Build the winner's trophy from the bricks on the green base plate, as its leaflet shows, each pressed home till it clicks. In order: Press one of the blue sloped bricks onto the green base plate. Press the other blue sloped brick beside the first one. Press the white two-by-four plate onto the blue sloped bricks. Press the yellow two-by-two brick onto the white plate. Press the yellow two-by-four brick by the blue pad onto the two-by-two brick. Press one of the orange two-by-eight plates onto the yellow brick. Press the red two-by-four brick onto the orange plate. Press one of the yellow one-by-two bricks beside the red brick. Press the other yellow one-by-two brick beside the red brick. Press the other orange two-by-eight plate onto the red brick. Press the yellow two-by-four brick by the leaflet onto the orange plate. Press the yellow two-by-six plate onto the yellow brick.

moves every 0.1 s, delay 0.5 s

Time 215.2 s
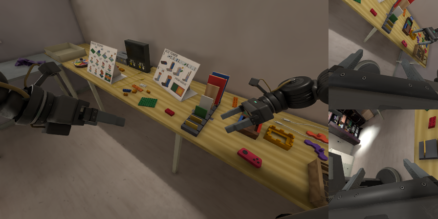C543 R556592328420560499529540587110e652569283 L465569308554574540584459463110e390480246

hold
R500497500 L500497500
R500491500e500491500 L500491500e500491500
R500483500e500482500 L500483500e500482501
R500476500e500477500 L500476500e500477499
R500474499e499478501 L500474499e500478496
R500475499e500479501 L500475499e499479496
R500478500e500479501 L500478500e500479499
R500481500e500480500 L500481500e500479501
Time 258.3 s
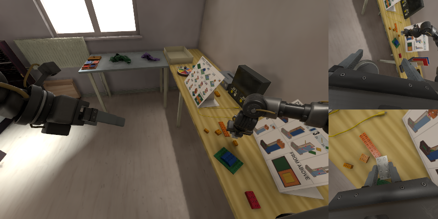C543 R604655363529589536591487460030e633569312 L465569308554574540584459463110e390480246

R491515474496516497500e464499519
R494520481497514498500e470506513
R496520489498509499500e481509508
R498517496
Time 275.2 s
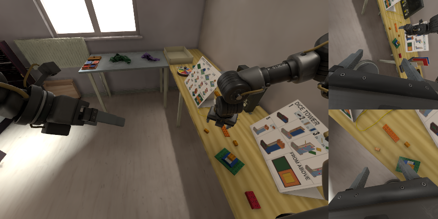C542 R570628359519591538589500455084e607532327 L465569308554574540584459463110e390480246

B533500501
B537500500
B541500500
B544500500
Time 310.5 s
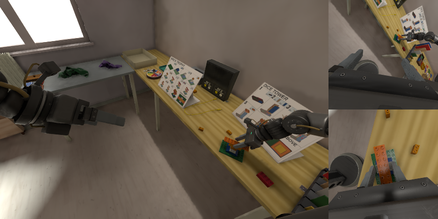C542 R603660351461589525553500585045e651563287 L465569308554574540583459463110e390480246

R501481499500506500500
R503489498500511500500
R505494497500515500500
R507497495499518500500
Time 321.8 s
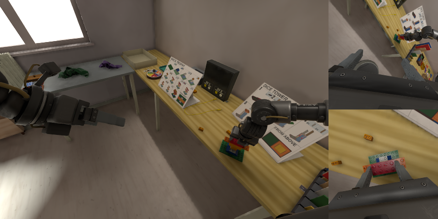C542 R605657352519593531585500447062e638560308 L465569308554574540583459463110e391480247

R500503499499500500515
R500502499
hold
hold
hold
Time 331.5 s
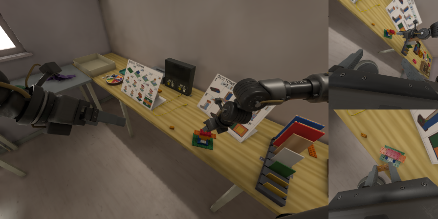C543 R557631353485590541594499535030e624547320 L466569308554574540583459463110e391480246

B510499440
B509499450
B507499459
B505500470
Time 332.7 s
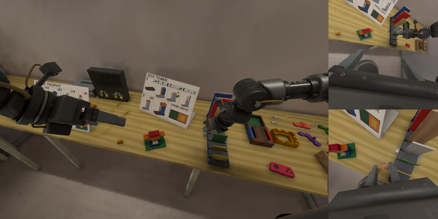C543 R556631353485590541594500535030e623547320 L465569308554574540584459463110e390480246

hold
R493500502500497500500 L503500509502501501460e501502510
R487500504500493500500 L508500520504501503460e503505521
R482500506500489500500 L512501534507501505460e505509533
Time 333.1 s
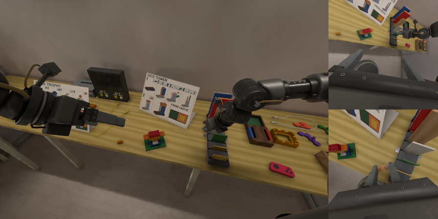C543 R556631354485590541594499535030e623547320 L465569308554574540584459463110e390480246

R479501507500486500500 L514501543509502507460e506514540
R476500507500483501500 L517502549511503508460e508518547
R476499507500482501500 L519504551513502507460e510522550
R477499506500482500500 L519508551513501506460e512527551
R477500505500482500500 L518514550513501505460e517525546
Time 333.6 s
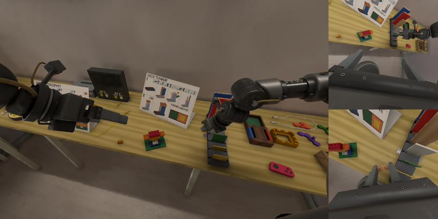C542 R554631354484590540593499537030e622547322 L466569311553574541584461461110e391481251

R476500506500482500500 L516523546512501504500e522524542
R476500506500482500500 L515531542511501503500e522526540
R476500506500482501500 L513538535509500502500
R476501506500482501500 L510544529507500501500
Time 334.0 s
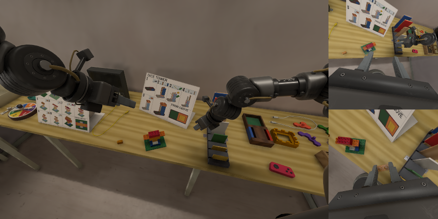C543 R544631357475590535581500559030e619548323 L474570331547572551586477454048e394488269

R476501506500482500500 L508548522506500501500e503550536
R475501506500482500500 L505551517505500501500
R473501506500482500500 L504554513504500500500
R474502506500482500500 L503554510503500500500e495561523
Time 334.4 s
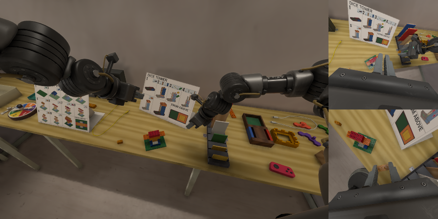C543 R534631360467590527562499578030e614549327 L481579351543566562586491449006e402499287

R475503507500482500500 L503554507503500500500
R475505507500482500500 L501555505
R475506506500482500500 L501555504502500500500e494563508
R476508505500482500500 L501553502
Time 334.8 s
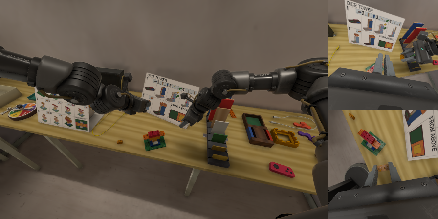C543 R524632362460590517539500592030e607550331 L485598361542561567586497449006e405518302

R477512505500482500500 L500548501501500500500e496553500
R479516505500482500500 L500539500e496546497
R483521504500485500500 L500529500e496535496
R488526503501488500500 L500520500e500520498
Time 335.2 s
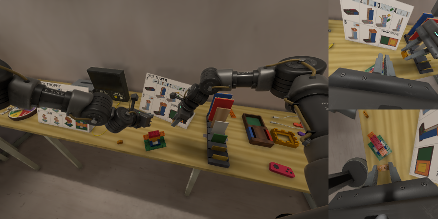C543 R513633365457590506514500599030e596551335 L486622365542559569586499449006e404542310

R494524501501493500500 L500510500
R499518500
R501509500500500501500
hold
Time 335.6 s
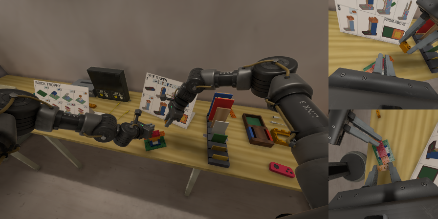C543 R504638368457590494487501599030e582553339 L487642366542558570586500449006e402565311

hold
hold
hold
R500505500 L501506499
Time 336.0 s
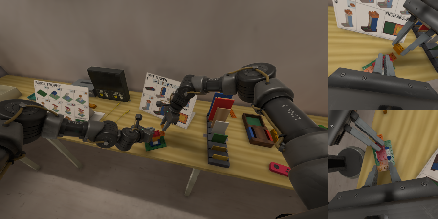C543 R500648368458590490475500597030e575558340 L486647366542558570586500449006e402571310

R500511499500500499500 L501512498501499500500
R500513499 L500514498
R500511500 L499511499500500501500
R500510500 L499511499498501501500
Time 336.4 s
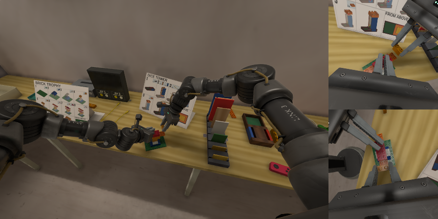C543 R500649368458590489475500597030e575559340 L486647366542558570586500449006e402571310

R500508500 L500511499498501501500
R500505501 L499512498498500502500
R500503502
hold
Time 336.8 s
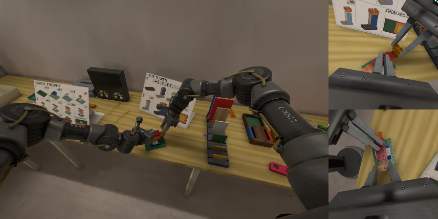C543 R500652368458590489475500597030e574561340 L487651365541557571586500450006e403574310

hold
hold
hold
hold
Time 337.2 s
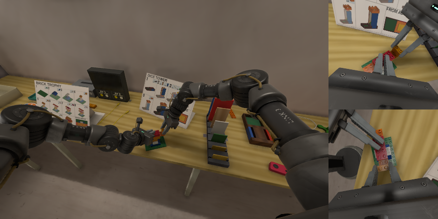C542 R500655369459590490475500597030e573564341 L486653367541557571586500449006e403575311

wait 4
R500502503
hold
hold
hold
R501502500
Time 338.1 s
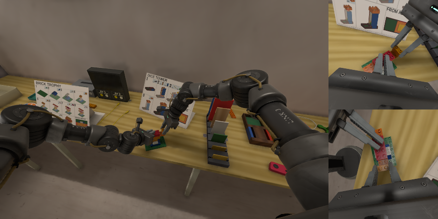C542 R500655369458590490475500597030e573564341 L486653366541557571586500450006e403575311

R502503500500499501500
R501504501
R500505502
R498503503
R497502504
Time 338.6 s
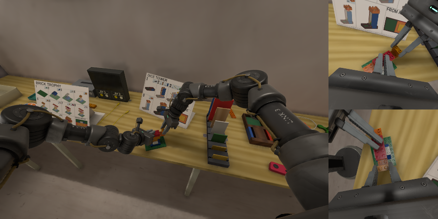C542 R500656369458590490476500597030e573564341 L486653366541557571586500450006e403575311

R498502502
R499502500
R501502499
R502502499
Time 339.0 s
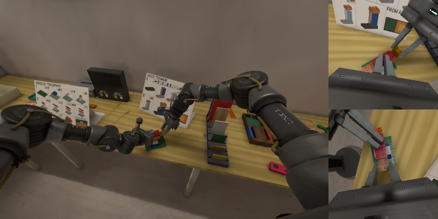C542 R501657369458590489475499597030e573565341 L486653366541557571586500450006e403575311

R501502502499500500500
R500502504
R500501502
R500501500
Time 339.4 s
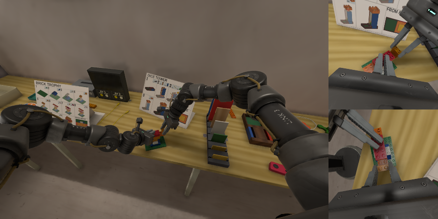C542 R500657369458590490475499597030e573565341 L486653366541557571586500450006e403575311

R500503500
R500505501
R501507501499500499500
R501507501
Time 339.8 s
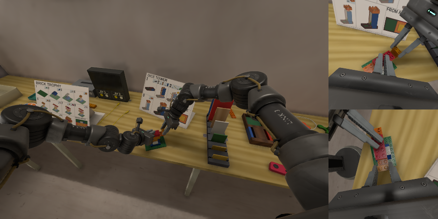C542 R500657369458590489475500597030e573565341 L486653366541557571586500450006e403575311

R501506501
hold
hold
R501505501
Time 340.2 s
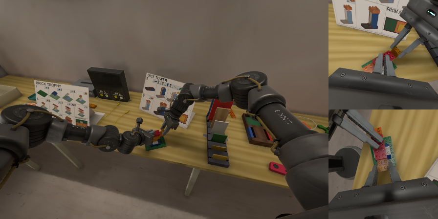C542 R500657369458590490475499597030e573565341 L486653366541557571586500450006e403575311

R500504501500500500515
hold
hold
hold
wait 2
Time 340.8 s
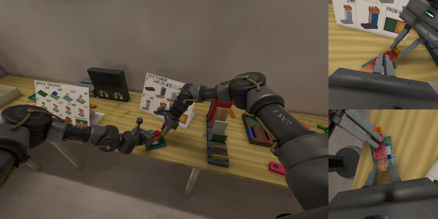C542 R500658369458590489475500597030e573566341 L486653367541557571586500450006e403575311

R500500501
hold
hold
L499506499499500501500
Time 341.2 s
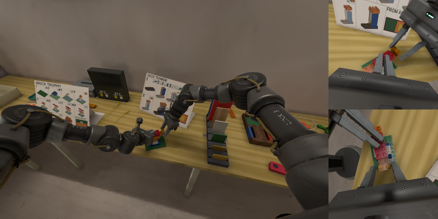C542 R500658369458590489475500597045e573566341 L486653366541557571586500450006e403575311

R500499501 L500499499500500500500
R500490500 L500490500
R500479499 L499482500499499501500
R501467498500504500500 L494481500497495502500
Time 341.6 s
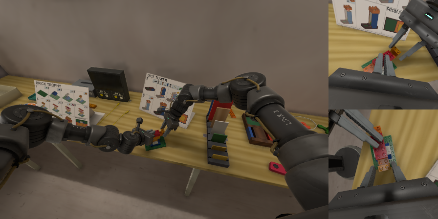C542 R500658369458590489475500597045e573566341 L486653366541557571586500450006e403575311

R504459497500508500500 L488487500495492503500
R508460493500513500500 L478492502493488504500e500482503
R512466490500517500500 L469497503491486504500e500482502
R515475486500518500500 L464500502490485503500
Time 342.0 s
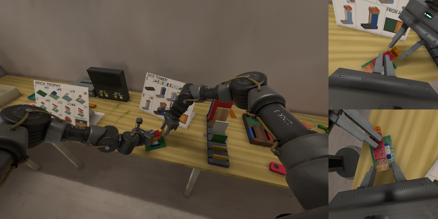C543 R501657368458590489475500597045e574564340 L487651365541557571586500450006e403574309

R517482485499518500500 L461501501490485503540
R518489483499519500500e526492492 L459502500490485503540
R518492483500519500500 L458504499490485502540
R519495483500518500500 L458505498490485502530
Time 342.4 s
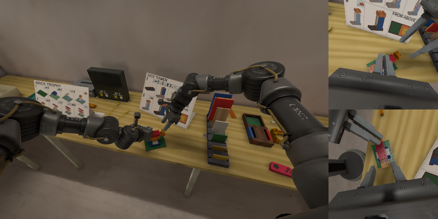C543 R502641367457590494486500599045e581555339 L481645366531563571591501459006e402567311

R520497483499518499500 L458507496490485501500
R519498483499518499500 L461509495490485500500
R518499484500519500500 L462515493490485500500
R518500484500519500500 L464523493490485500500e494508498
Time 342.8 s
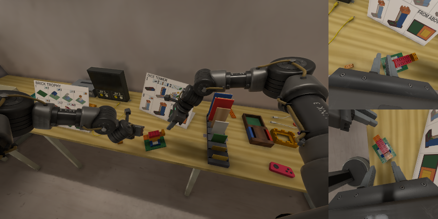C543 R509633361457590506513500599045e594551336 L465646367514574566598500480022e400563310

R517500484499518500500 L469530493491487499500e496511498
R517501486499516499500 L479535495493490499500e500518499
R515501488499514499500 L489535497495493499500
R511501491500510500500 L496528498
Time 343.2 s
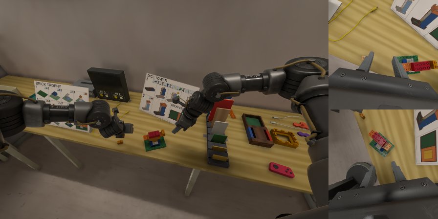C543 R517632354460590517539500592045e602550333 L448649365500582557600500501052e396561308

R508500493500507500500 L499519499
R504500496 L500509499
L500503499
L500500500
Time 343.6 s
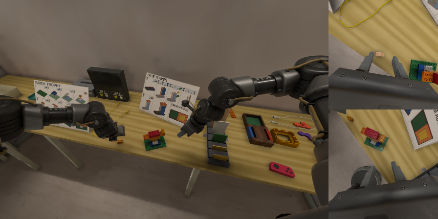C543 R525631347466590526562500579045e606549331 L435659363491589545598500520052e394566307

hold
hold
hold
hold
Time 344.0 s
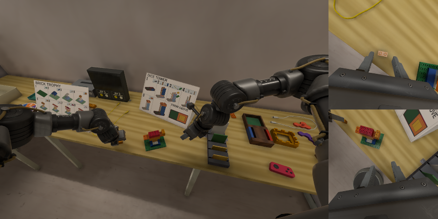C543 R528631344469590530570500571045e607548331 L434669362490590542597500523052e395572307

hold
R500499498
hold
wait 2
L499505502500498500500
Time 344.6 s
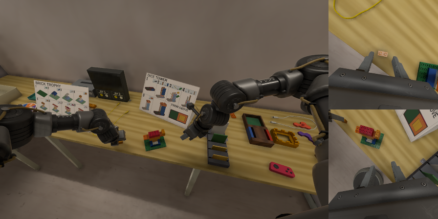C543 R528631344469591530570500571045e607548331 L434669362490590542597500523052e395572307

L498510505
L498514506500498500500
L498515505
L499512503
L499509502
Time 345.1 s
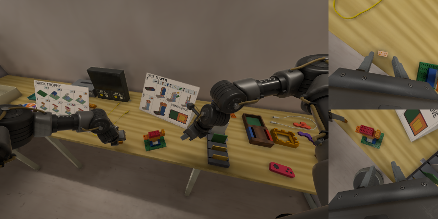C543 R528631344469591530570500571045e607548331 L434669362490590542597500523052e395572307

L500506501
hold
L500501500
L500501500500500500460
